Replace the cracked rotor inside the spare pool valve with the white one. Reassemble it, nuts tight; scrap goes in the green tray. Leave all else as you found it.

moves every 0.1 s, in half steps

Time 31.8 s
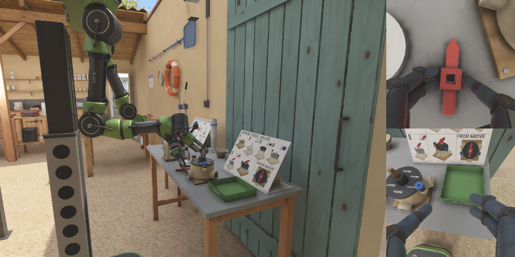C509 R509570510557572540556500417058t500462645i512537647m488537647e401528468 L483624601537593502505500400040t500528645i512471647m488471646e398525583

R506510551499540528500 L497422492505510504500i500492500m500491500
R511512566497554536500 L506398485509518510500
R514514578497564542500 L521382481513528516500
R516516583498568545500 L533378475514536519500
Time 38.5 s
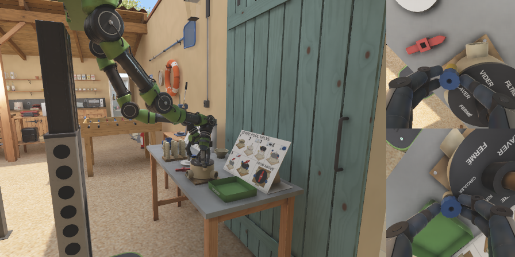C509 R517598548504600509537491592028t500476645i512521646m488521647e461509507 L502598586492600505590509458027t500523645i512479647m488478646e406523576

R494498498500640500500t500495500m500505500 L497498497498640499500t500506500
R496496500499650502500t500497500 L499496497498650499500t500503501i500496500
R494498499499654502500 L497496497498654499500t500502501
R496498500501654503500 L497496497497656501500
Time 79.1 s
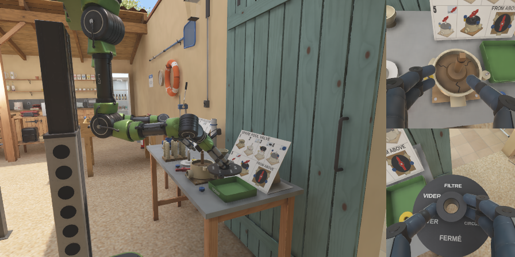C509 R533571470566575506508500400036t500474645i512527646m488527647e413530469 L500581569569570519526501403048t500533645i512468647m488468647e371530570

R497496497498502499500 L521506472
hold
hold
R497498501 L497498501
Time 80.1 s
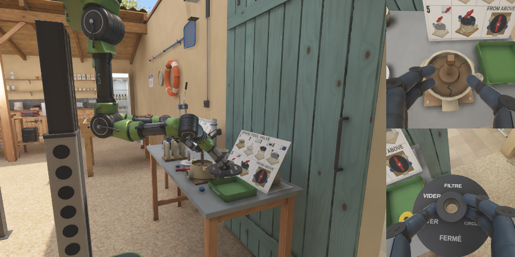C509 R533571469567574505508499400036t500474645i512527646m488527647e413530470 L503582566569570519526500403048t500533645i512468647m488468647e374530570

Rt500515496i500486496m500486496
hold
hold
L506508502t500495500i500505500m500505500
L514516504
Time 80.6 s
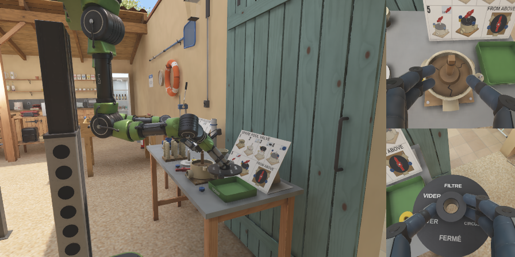C509 R533571469567574505508499400036t500474645i512527646m488527646e413530470 L503582566569570519526500403046t500532645i512469647m488469647e374530570

L525528507t500495500i500505500m500505500
L533534510t500495500i500505500m500505500
L536540511t500495500i500505500m500505500
L537538510t500495500i500505500m500505500
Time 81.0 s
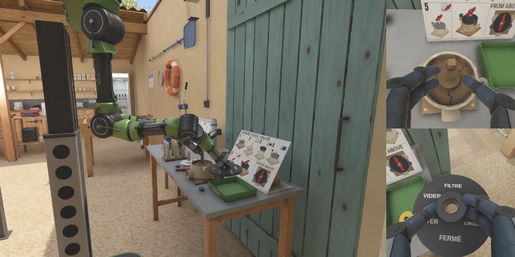C509 R533571469567574505508499400036t500474645i512527646m488527646e413530470 L508588567569570519526500403033t500526645i512475647m488476647e381529570

L529532508t500495500i500505500m500505500
L521524507t500495500i500505500m500505500
L513514506t500495500i500505500m500505500
Lt500495500i500505500m500505500
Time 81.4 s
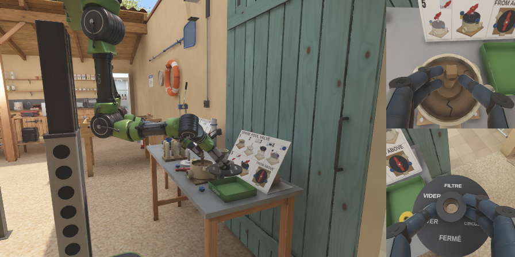C509 R533571469567574505508499400036t500474645i512527646m488527646e413530470 L513593569569570519526500403022t500520645i512481647m488481647e387529571

Lt500495500i500505500m500505500
Lt500495500i500505500m500505500
Lt500501500i500505500m500502500
Lt500497499i500503499m500503499
Lt500490496i500507497m500507497
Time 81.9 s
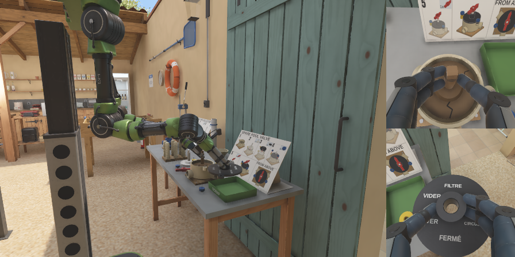C509 R533571469567574505508499400036t500474645i512527646m488527646e413530470 L513593569569570519526500403015t500517646i512486647m488485647e387529571

Lt500484493i500510495m500511495
Lt500483493i500511495m500512495
Li500512495
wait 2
L497478501
L498458499
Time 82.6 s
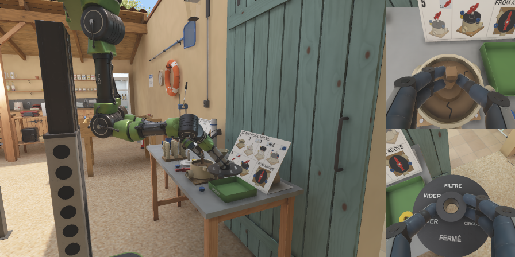C509 R533571469567574505508499400036t500474645i512527646m488527646e413530470 L513593569569570519526500403012t500515645i512486646m488486646e387529571

L497442501
L496434498
L496424498
L497420492
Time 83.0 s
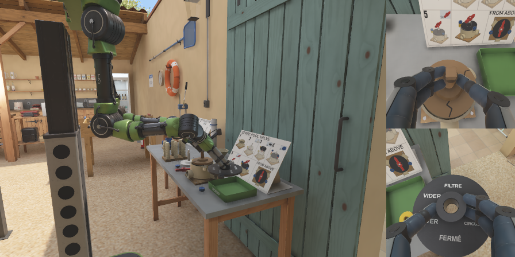C509 R533571469567574505508499400036t500474645i512527646m488527646e413530470 L513582569569570519526500403012t500515645i512486646m488486646e384529571

L501432468500506500500
L503450438499514502500
L505474402499522502500
L507488379501526503500
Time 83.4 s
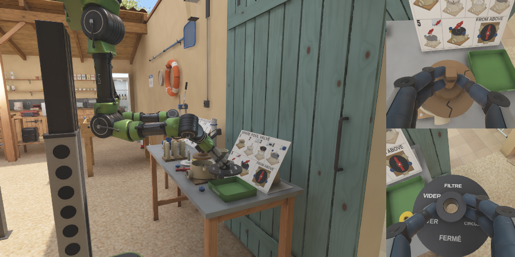C509 R533571469567574505508499400036t500474645i512527646m488527646e413530470 L514573560569570514520500402012t500515645i512486646m488486646e385529570

L507500363500530504500
L507502359500530504500
L507502359498532504500
L507504359498532504500
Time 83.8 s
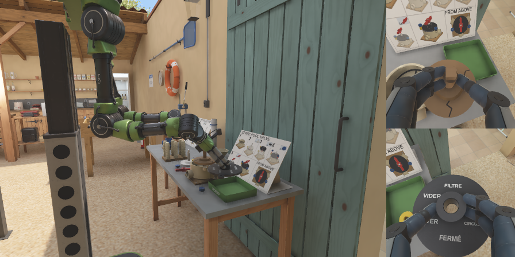C509 R533571469567574505508499400036t500474645i512527646m488527646e413530470 L515574537569572503503501400012t500515645i512486646m488486646e391528567

L508502362498532504500
L507502368498530504500
L504500391498524504500
L502500416498520504500
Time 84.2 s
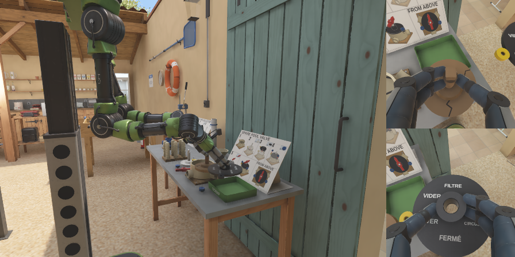C509 R533571469567574505508499400036t500474645i512527646m488527646e413530470 L517575514567574491486501401012t500515645i512486646m488486646e400525562

L500498450
hold
hold
hold
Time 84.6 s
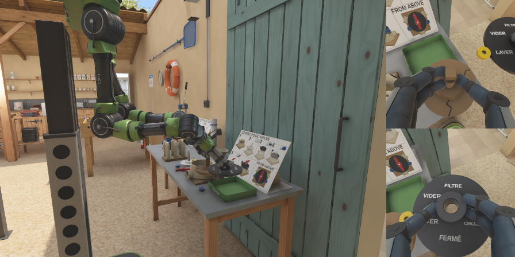C509 R533571469567574505508500400036t500474645i512527646m488527646e413530470 L518575508566574488481500402012t500515645i512486646m488486646e402524560

hold
hold
B503500500
B513499500
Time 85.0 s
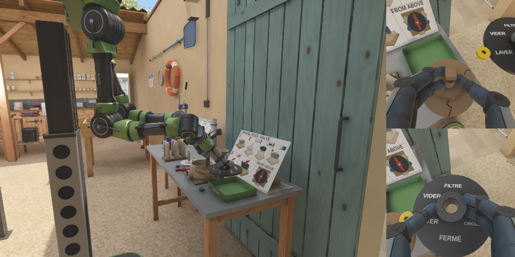C509 R533571469567574505508500400036t500474645i512527646m488527646e413530470 L518575508566574487481500402012t500515645i512486646m488486646e403524560

B526499499
B537499499
B544499499
B548498499
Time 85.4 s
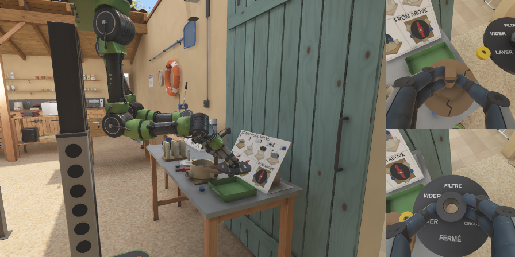C509 R546571474567574505507500400036t500474645i512527646m488527646e427530475 L531575512566574487481500402012t500515645i512486646m488486646e417524565

B545498499
B537498499
B526499499
B513500500
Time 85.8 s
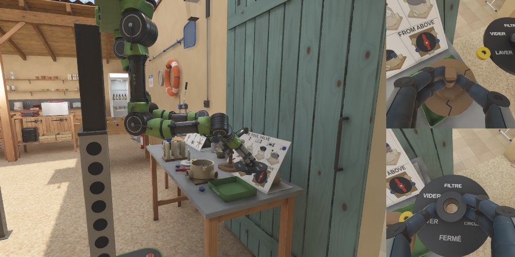C509 R563572480566575504507499400036t500474645i512527646m488527646e442530481 L548576518565575487481500402012t500515645i512486646m488486646e432524571

hold
L489494500
hold
hold
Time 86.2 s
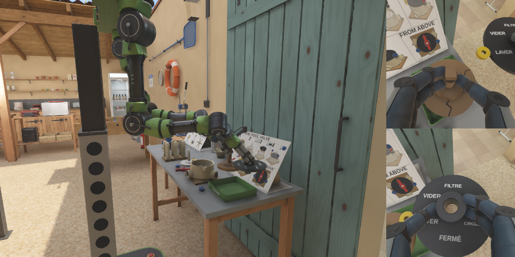C509 R561570480567574504507500400036t500474645i512527646m488527646e442530481 L546574518566574487481500402012t500515645i512486646m488486646e432524571

hold
hold
hold
hold
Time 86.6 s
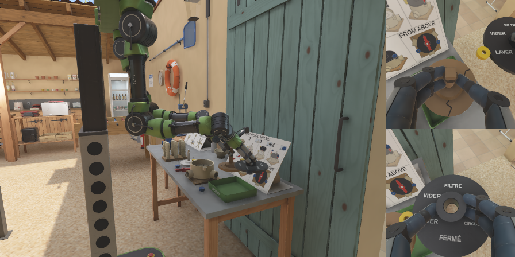C509 R563571480566575504507499400036t500474645i512527646m488527646e443530481 L548575519565575487481500402012t500515645i512486646m488486646e433524571

hold
hold
hold
hold
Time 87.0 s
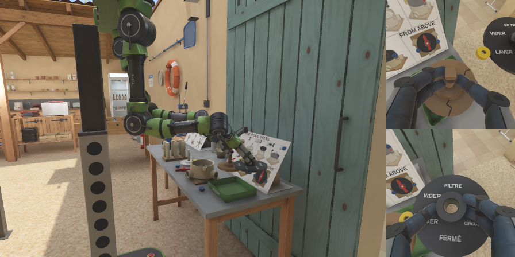C509 R562571480567574504507500400036t500474645i512527646m488527646e443530481 L547575518566574487481500402012t500515645i512486646m488486646e433524571

L498518504
L497540507
L497570512
L499592513500498500500
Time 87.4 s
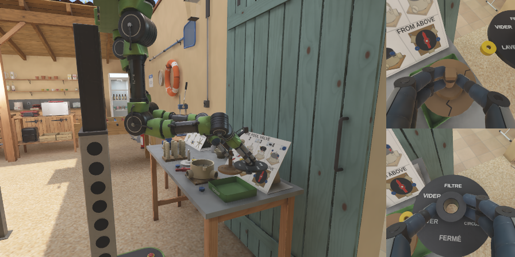C509 R563571480567574504507499400036t500474645i512527646m488527646e443530481 L548581519566574487481500402012t500515645i512486646m488486646e433524571

L498608510
L497612507
L498600506
L497584503
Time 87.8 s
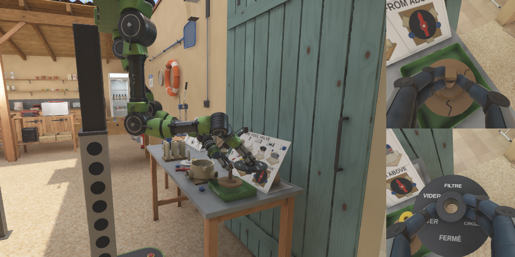C509 R563571480567574504507499400036t500474645i512527646m488527646e443530481 L548599520566575488481500402012t500515645i512486646m488486646e440521569

L495562502
L495544502
L495524502
hold
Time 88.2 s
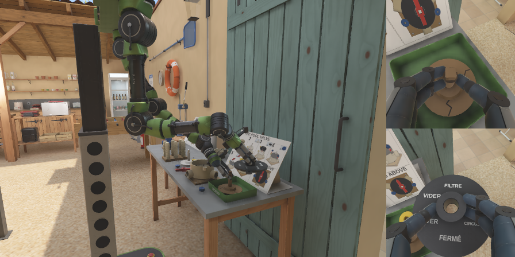C509 R563571480567574504507499400036t500474645i512527646m488527646e443530481 L548608521566574488481500402012t500515645i512486646m488486646e446518567

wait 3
L497500501t500493497i500507497m500506498
Lt500501500i500501500m500501500
Lt500502500i500499500m500498500
Lt500502500i500497500m500497500
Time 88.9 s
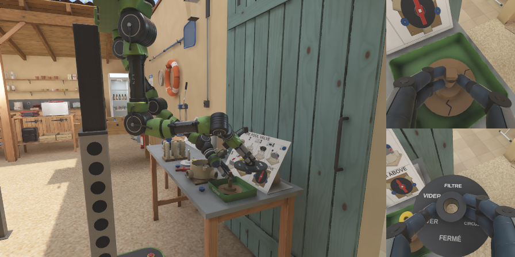C509 R563571480567574504507499400036t500474645i512527646m488527646e443530481 L548609521566574488481500402016t500517645i512485647m488485646e447517567

Lt500503500i500496500m500496500
L496494500t500508500i500491500m500492500
Rt500515496m500486495 L486478503t500515500i500485500m500485500
L473458506
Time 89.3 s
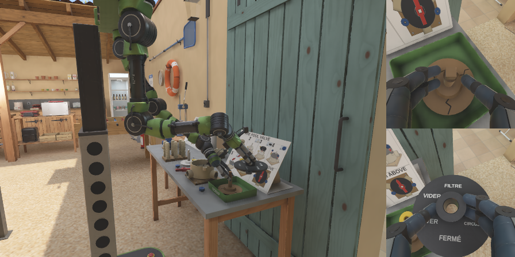C509 R563571480567575504507500400036t500473645i512527646m488526646e443530481 L547607521565575488481500402037t500528645i512474647m488474646e446518568

L456430512t500508500
L446412520
L441414542499496497500
L446428566499492497500
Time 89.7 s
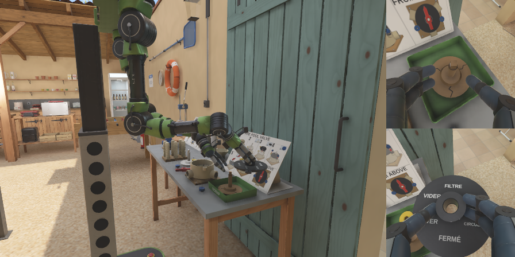C509 R563571480567574504507500400036t500473645i512527646m488526646e443530481 L539594525566574488482500402047t500533645i512468647m488468646e429526573

L453450593501486498500
L463466612501484498500
L466478625501482498500
L466482629501482498500
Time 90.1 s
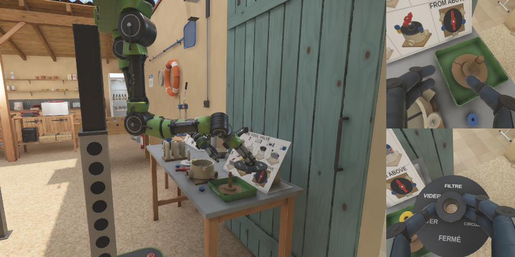C509 R563571480567574504507500400036t500473645i512527646m488526646e443530481 L533589543567574494491500400047t500533645i512468647m488468646e415529579

L466484631501482498500
L466486631501482498500
L466488631501480498500
L466490631501480498500
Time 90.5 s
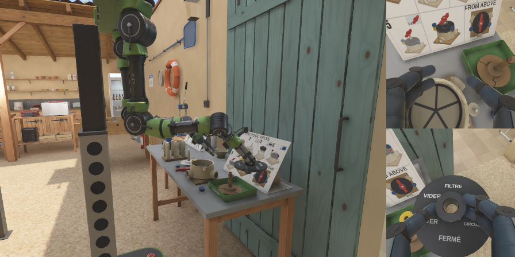C509 R563571480567574504507500400036t500473645i512527646m488526646e443530481 L528587563568573500500500400047t500533645i512468647m488468646e405530582

L466494629501480498500
L466496631501482498500
L468500630502482496500
L466502631501482498500
